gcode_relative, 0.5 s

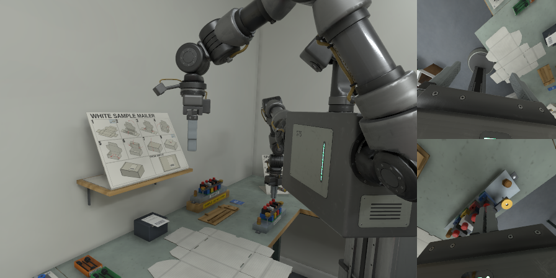R -29 -673 121, 1 0 -100, -94 -34 -1, 4. L 457 8 517, 0 0 -100, 0 -100 0, 110. Camera 467 640 605, -8 -99 -12, -100 8 3

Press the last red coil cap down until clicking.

T1 G91 G1 X-0.1 Y0.0 Z-8.0 A0.0 B0.0 C0.0 S6.8
